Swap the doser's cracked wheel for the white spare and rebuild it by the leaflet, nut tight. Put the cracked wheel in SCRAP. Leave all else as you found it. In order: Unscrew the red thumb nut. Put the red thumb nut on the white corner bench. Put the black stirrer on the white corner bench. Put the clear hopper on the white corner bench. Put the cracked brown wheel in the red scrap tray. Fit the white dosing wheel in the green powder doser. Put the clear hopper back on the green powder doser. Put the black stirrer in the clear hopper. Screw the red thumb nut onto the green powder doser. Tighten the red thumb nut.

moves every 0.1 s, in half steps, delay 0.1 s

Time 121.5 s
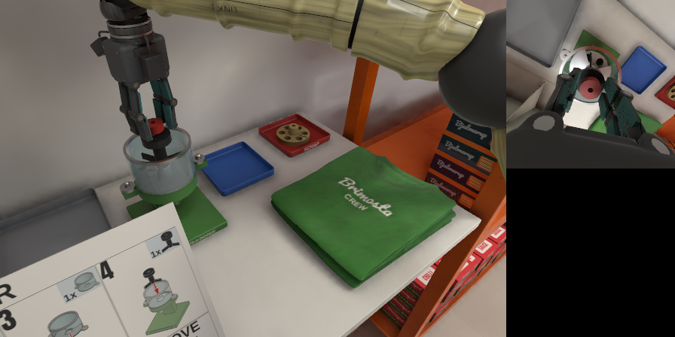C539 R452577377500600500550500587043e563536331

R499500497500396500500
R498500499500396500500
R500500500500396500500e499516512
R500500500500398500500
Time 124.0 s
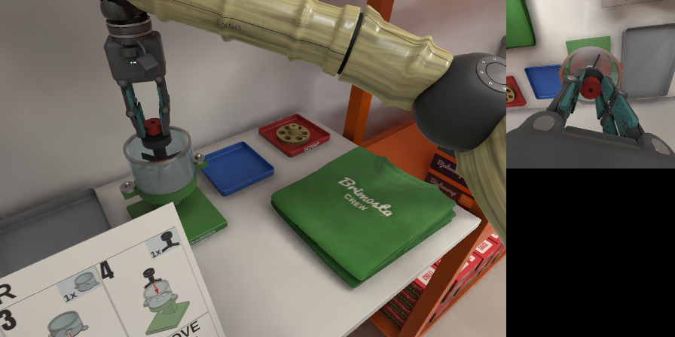C539 R452577377500600500400500499031e563548339

R501498498498604499500
R500498500498604499500
R500498500500602500500
R501498498500604500500e501474484
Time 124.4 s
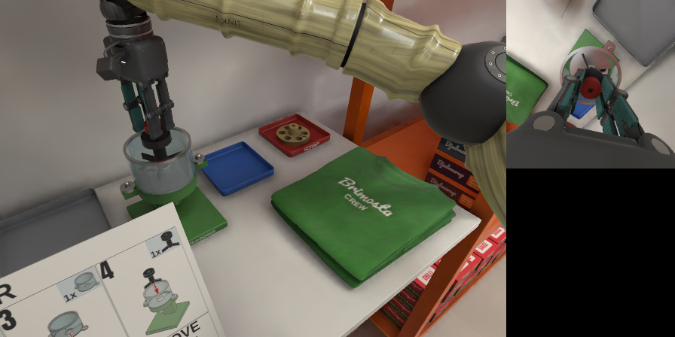C539 R452577377500600501428500569031e563544336

R501498498497604501500
R501500498497604501500
R501500498498604499500
R500500500498604499500
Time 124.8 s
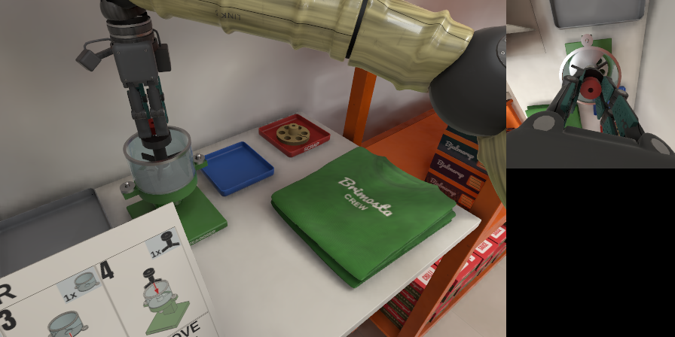C539 R452577377500600501498499600031e563539333

R500500500497604501500
R500500500497604501500
R500500500497602501500
R500500500497602501500e493474478
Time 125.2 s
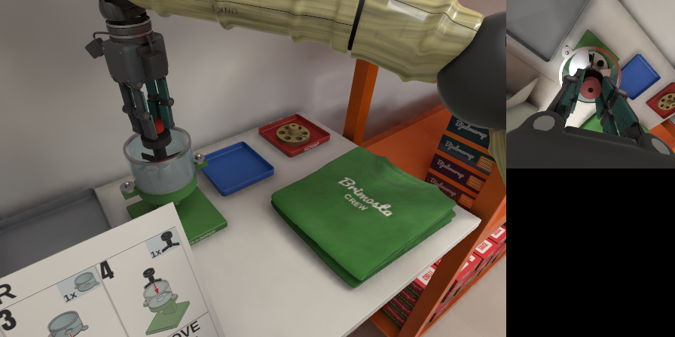C539 R452577377500600501562499579031e562536330

R500500500497604501500
R501500498499604502500
R501500498499604502500
R500500500499604502500
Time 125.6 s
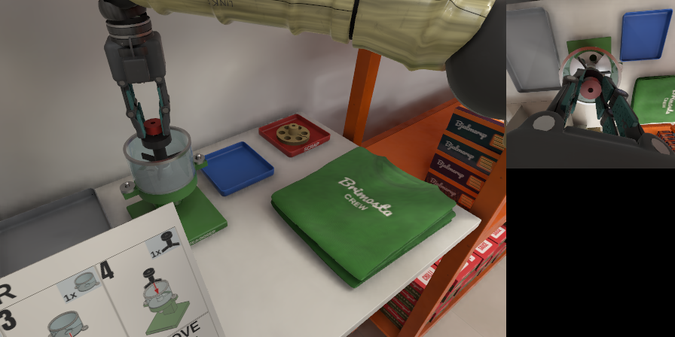C539 R452577377500600500600500502031e560529324

R500500500500604500500
R500500500500604500500
R500500500500602500500
R500500500500602500500
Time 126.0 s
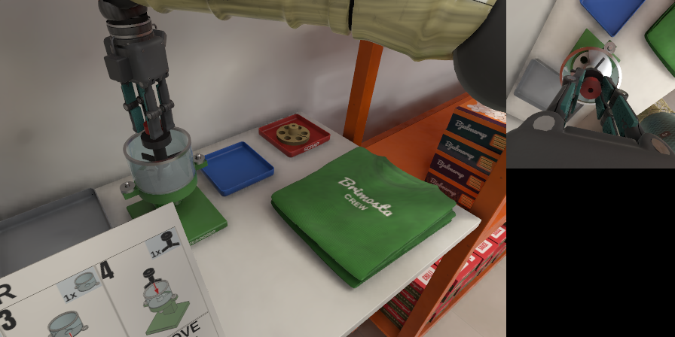C539 R452577378500600500579500438031e559526321

R500500500500604500500
R500500500498598499500e481478468
R500500500498560499500
R500500500500520500500
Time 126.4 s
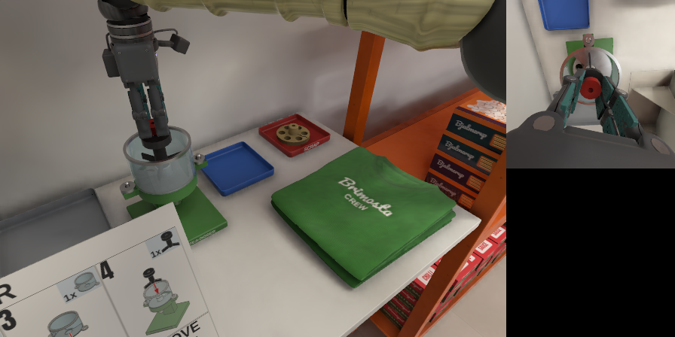C539 R452577378500600500518500402031e555521314

hold
hold
R500500500500500500512
hold
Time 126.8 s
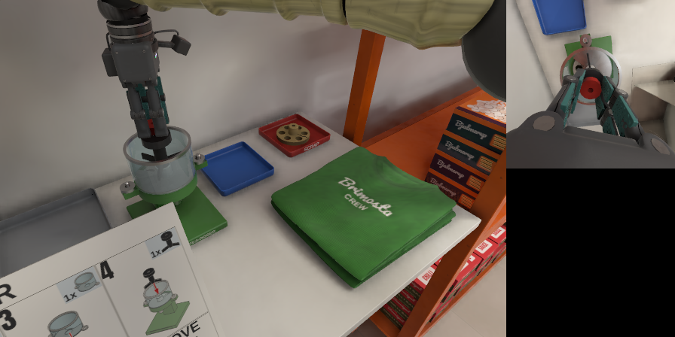C539 R452577378500600501515501401031e555520313

hold
hold
R498498499500492500500
R498500499500456500500e512518522
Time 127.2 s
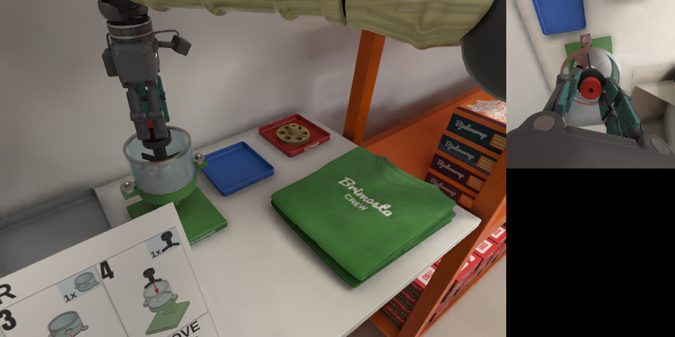C539 R452577378500600500517500402043e555521314

R500500500500418500500
R503500502500400500500
R501500498500398500500
R498500496500398500500
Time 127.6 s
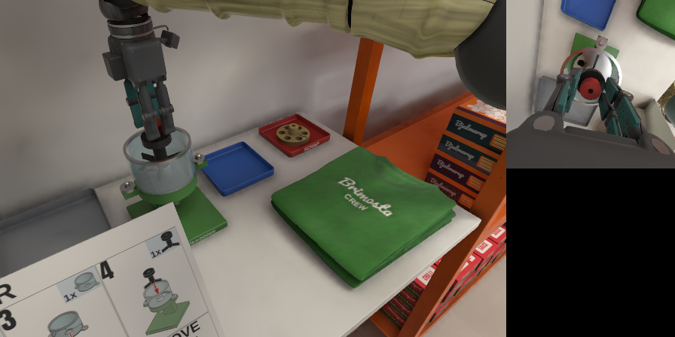C539 R452577378500600500569500428043e558525319

R498502499500396500500
R500500500500396500500
R500498500502396501500
R500500500502396501500
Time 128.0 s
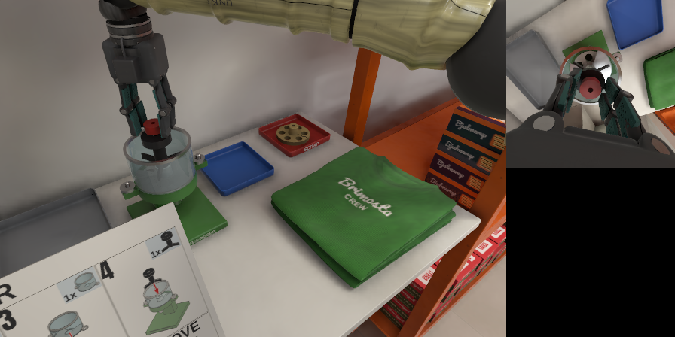C539 R452577377500600500600500508043e561531326

R500502500500398500500
R500500500500398500500
R500500500500396500500
R501500498500396500500
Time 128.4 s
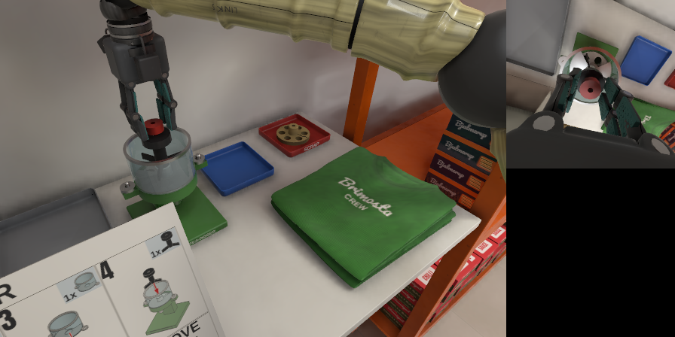C539 R452577377500600500566500576043e562537331

R500500500500396500500e501516513
R498500499502396501500
R499498497502398501500
R501500498500398500500
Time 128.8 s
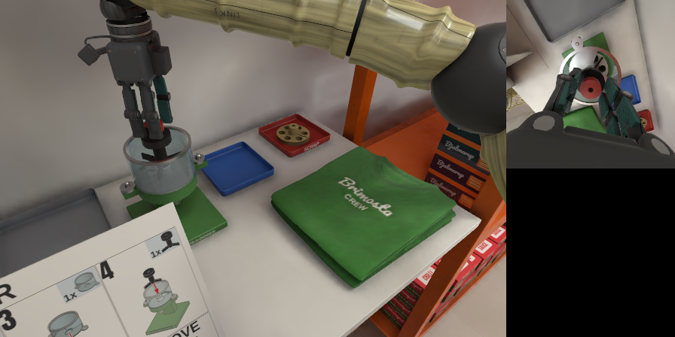C539 R452577377500600500503500600043e563539333

R500500500500396500500
R498500499501396498500
R498500499501396498500
R498500499500396500500
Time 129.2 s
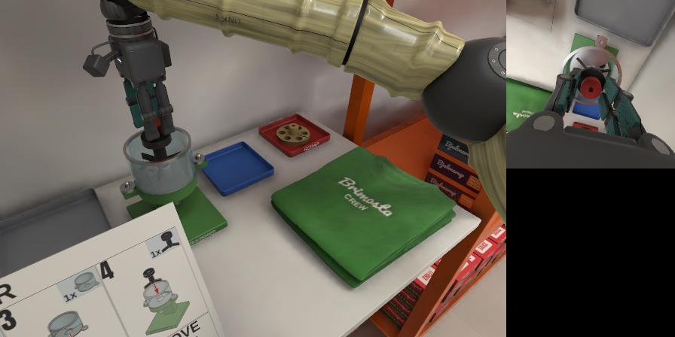C539 R452577377500600500425500566043e563545337

R500502500500398500500
R500500500502398501500
R501500498502396501500
R501500498500396500500
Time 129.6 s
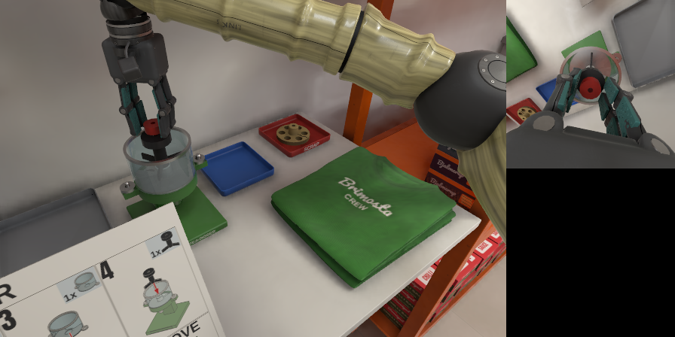C539 R452577377500600500400500504043e563549339

R500500500500404500500
R497500501500440500500
hold
hold
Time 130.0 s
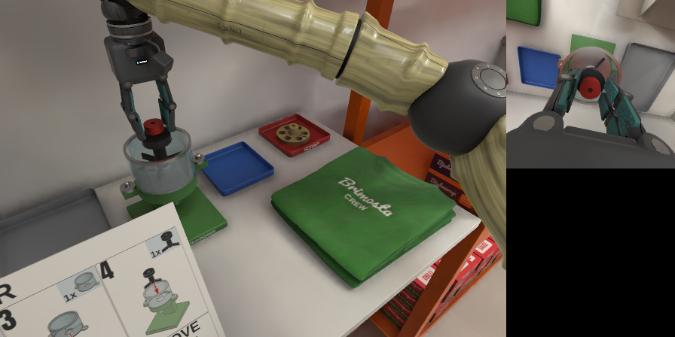C539 R452577377500600500414499450043e562552340

R501500498501500498477
hold
R500498500
hold
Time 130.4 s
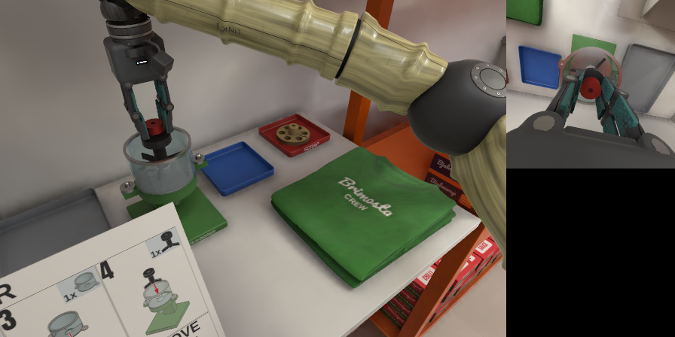C539 R452577377500600500414500450031e562552340

hold
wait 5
R501496498500544500500
R501496498500588500500
R501498498500602500500
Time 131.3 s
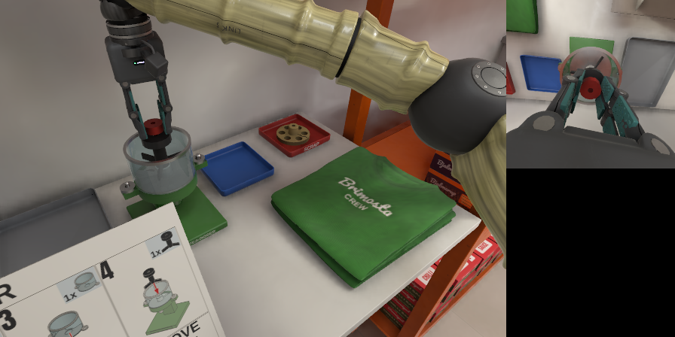C539 R452577377500600500402500479031e563550340

R501498498500604500500
R501498498500604500500
R501498498499604502500
R501498498499604502500
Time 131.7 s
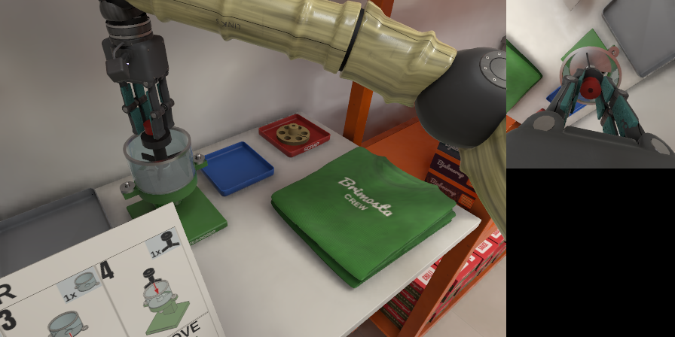C539 R452577377500600500411500545031e563548338

R501498498498604499500
R501498498498604499500e500474483
R501498498500604500500
R501498498498604499500
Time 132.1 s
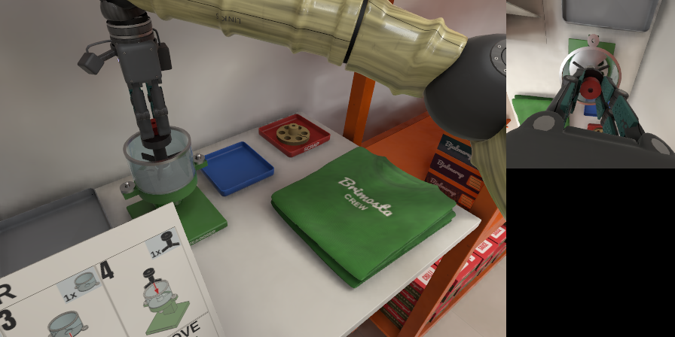C539 R452577377500600501478499598031e563542335

R501498498498604499500
R501498498498604499500
R501498498498604499500
R501498498497606501500
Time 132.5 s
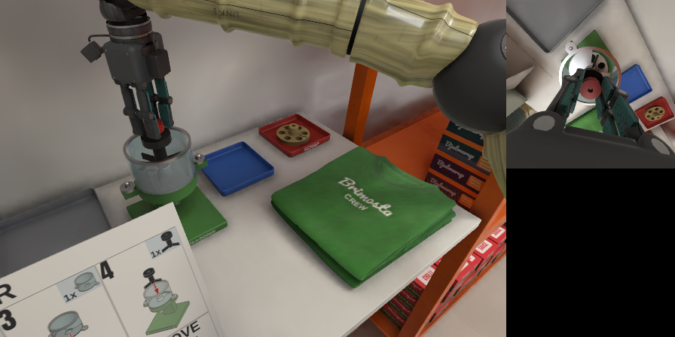C539 R452577377500600501545499589031e563538332

R501498498497606501500
R501498498497604501500
R501498498497604501500
R501498498498604499500
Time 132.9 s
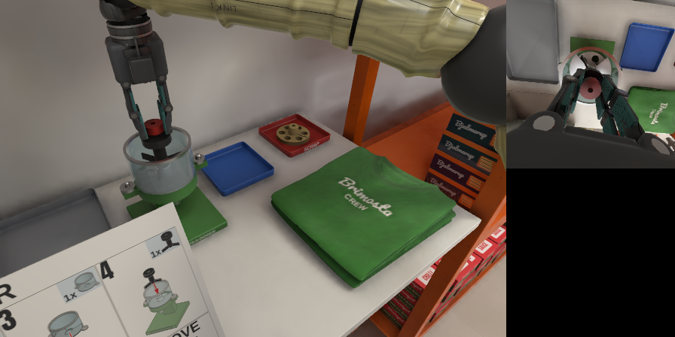C539 R452577378500600500598500522031e561533327

R501498498500604500500e492472473
R501498498500604500500
R501498498498604499500
R501498498498602499500
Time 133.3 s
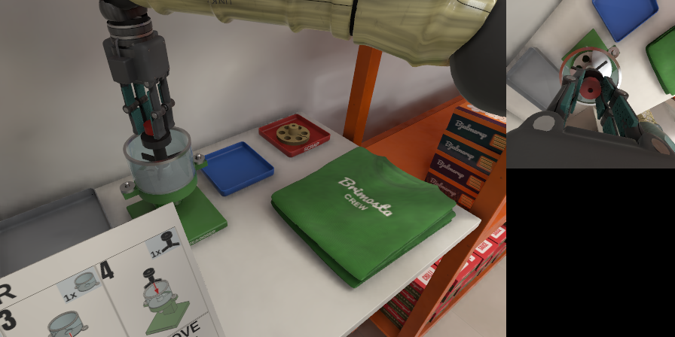C539 R452577378500600500584500446031e559527322

R501498498500602500500
R501498498498604499500
R501498498498598499500
R500498500498560499500
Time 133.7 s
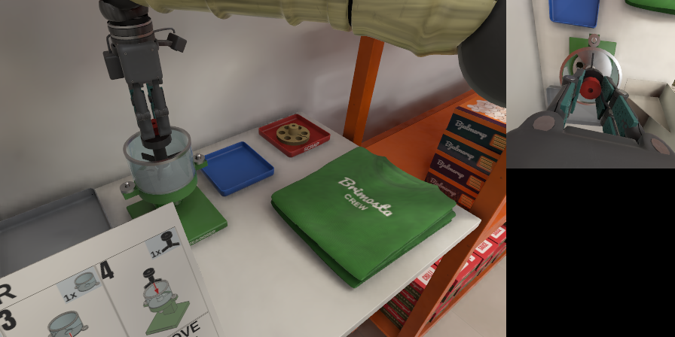C539 R452577378499600501524501403031e557523317

R500498500498522499500
hold
hold
R500498500498498499511
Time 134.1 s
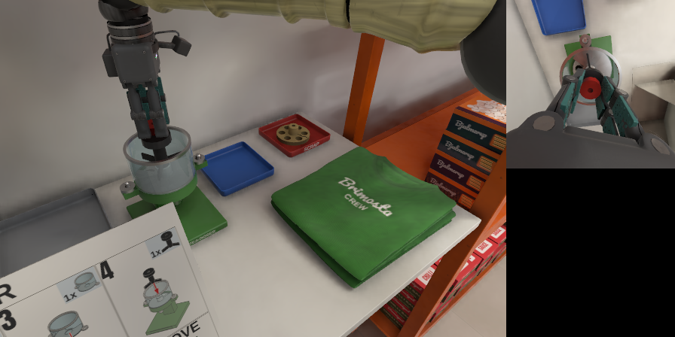C539 R452577377500600501514501401031e557522316

hold
hold
hold
R499500497500492500500
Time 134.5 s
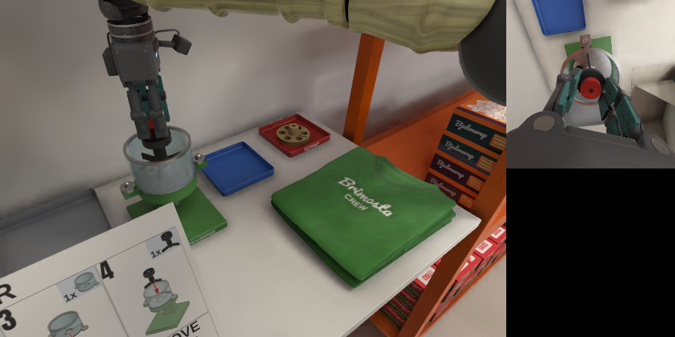C539 R453577378500600500515500401042e556523316

R499500497500456500500e515518524
R501500498500418500500
R501502503500400500500
R500500500502396501500
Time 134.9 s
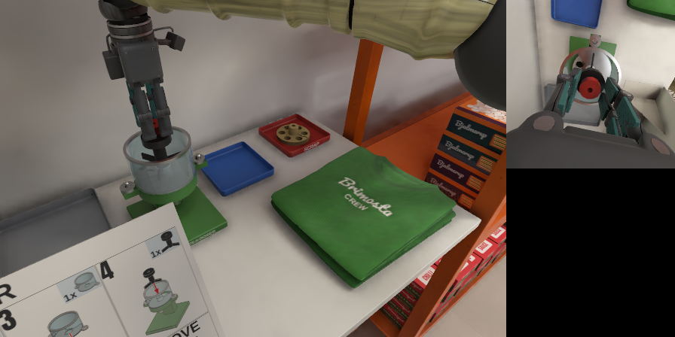C539 R453577378500600500554500416042e558526320

R498498499502398501500
R500500500500398500500
R500500500500396500500
R498500499500398500500
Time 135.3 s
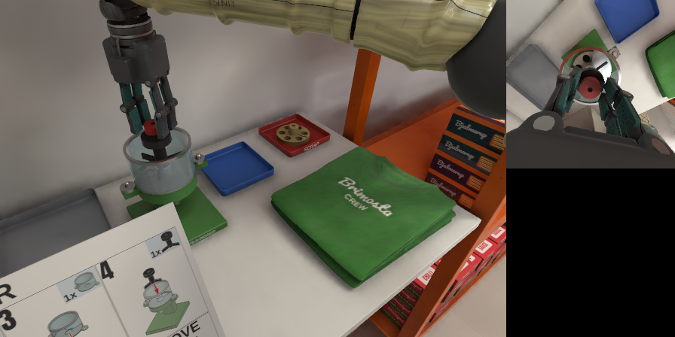C539 R452577377500600500599500488042e561532327

R501498498500402500500e505516513
R500500500500406500500
R498500499500406500500
R498500499500402500500
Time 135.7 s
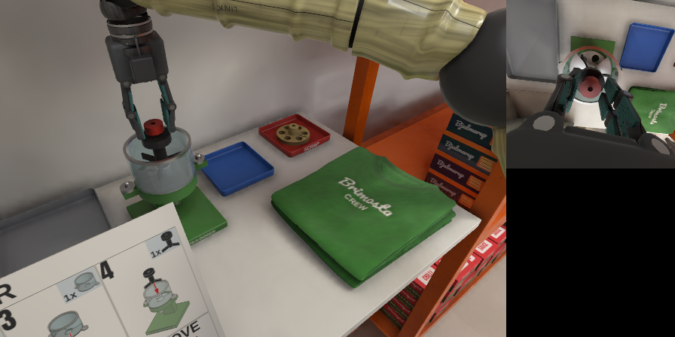C539 R452577377500600500582500557042e562536330

R500500500500398500500e504516512
R500500500502396501500
R501498498502396501500
R501500498500398500500
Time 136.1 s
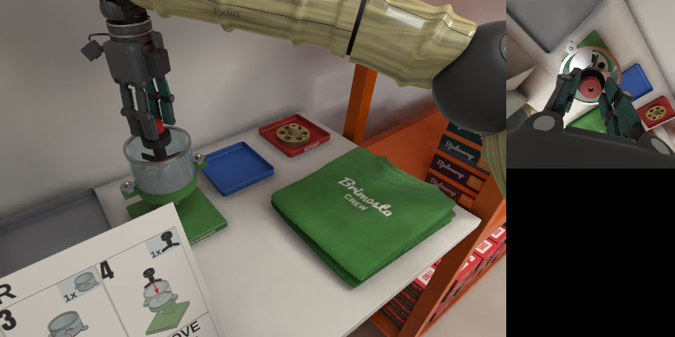C539 R452577377500600500518500598042e563540334

R500502500500398500500
R498500499500396500500
R498500499500396500500
R500500500502396501500
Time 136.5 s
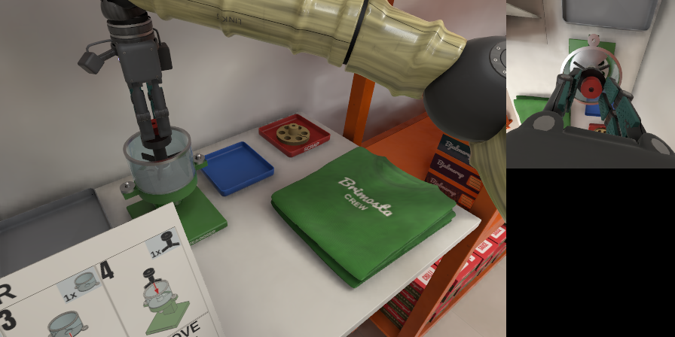C539 R452577377500600500452500588042e563544336

R500500500502396501500
R500500500501398498500
R498500499501398498500
R498500499500396500500
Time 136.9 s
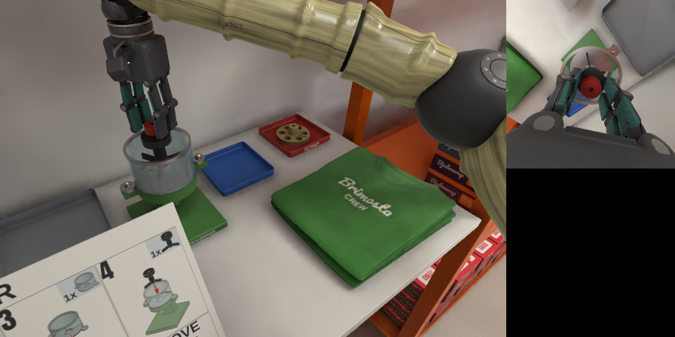C539 R452577377500600500404500529042e563548339

R501500498500396500500
R500500500502398501500
R498500499500428500500
R500500500501470498500
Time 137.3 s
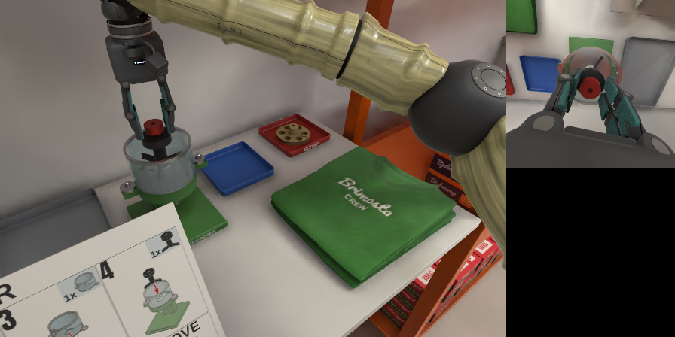C539 R452577377499600500410500456042e563552341

hold
R501498498500500500478
hold
hold
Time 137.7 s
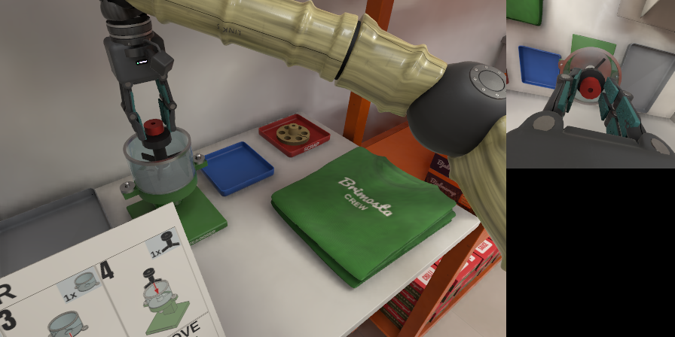C539 R452577377500600500414500450032e562553341

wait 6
R500502500
hold
hold
R500502500500544500500
R500502500500586500500
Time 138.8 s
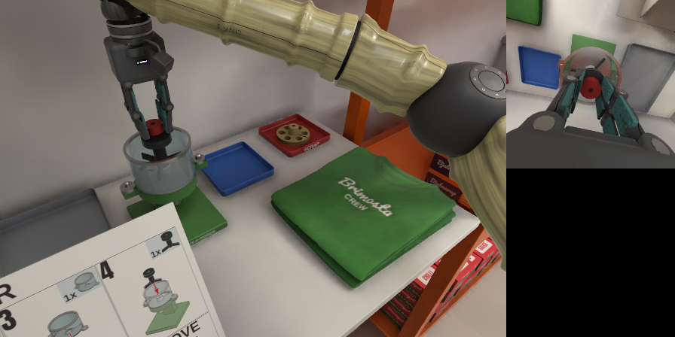C539 R452577377500600500414500450031e562553341

R500502500500602500500
R500502500498604499500
R502502501498604499500
R502502501500604500500
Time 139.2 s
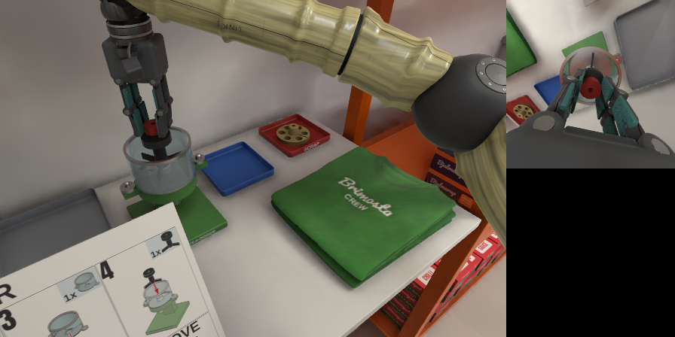C539 R452577377500600500404500527031e563549339

R503502499500604500500
R503502499498604499500
R503502499498604499500
R503502499498604499500
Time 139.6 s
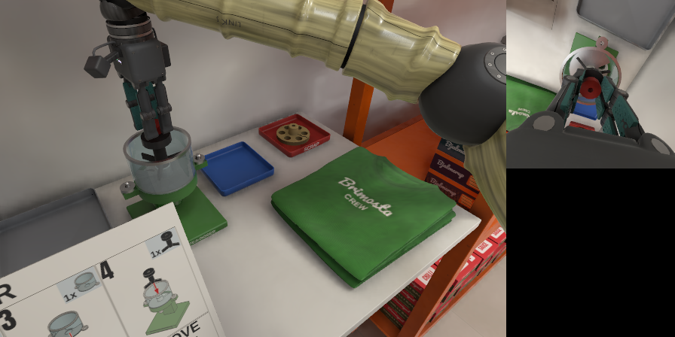C539 R452577377500600500443500582031e563546337

R503502499498604499500e500474483
R503502499498604499500
R503502499498604499500
R503502499498604499500
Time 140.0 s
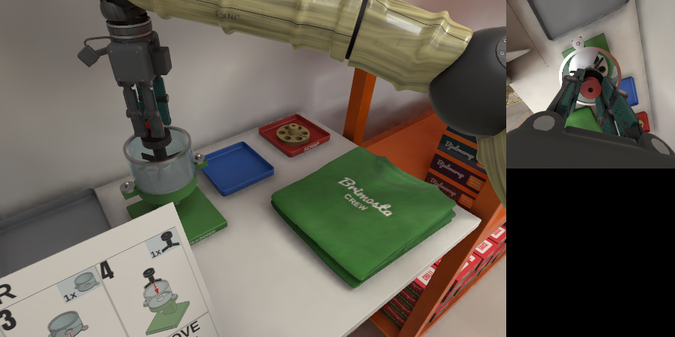C539 R452577377499600501527499596031e563539333

R503502499498604499500
R503502499497604501500
R503502499497604501500
R503502499497602501500
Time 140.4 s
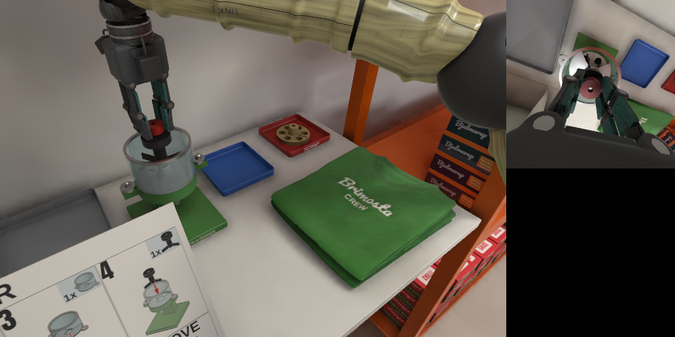C539 R452577378500600501587500549031e562534329

R501502498497602501500
R501502498497604501500
R501502498497604501500
R501502498499604502500
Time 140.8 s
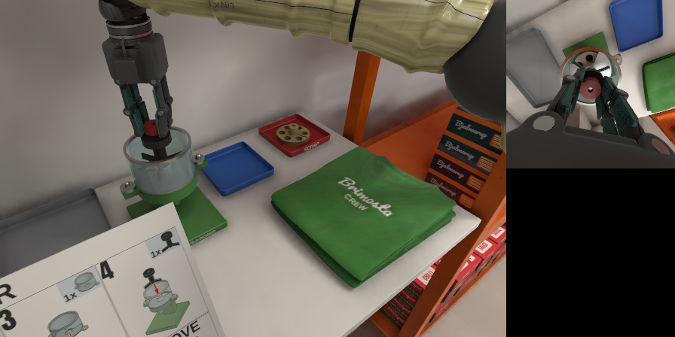C539 R452577378500600500596500473031e560530325

R501502498500604500500
R501502498500604500500e488472471
R501502498500604500500
R501502498498596499500
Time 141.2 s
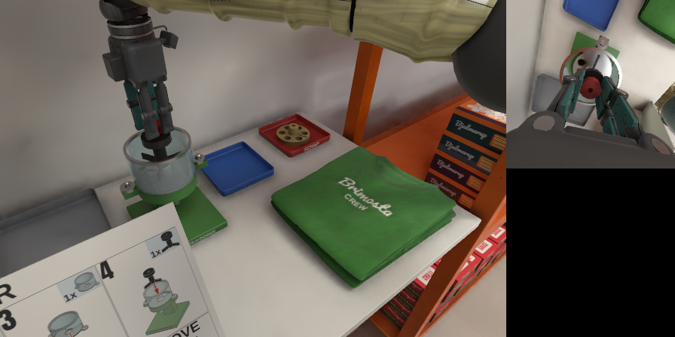C539 R452577378500600500549500413031e558525319

R500502500498560499500
hold
hold
R500502500500500500500
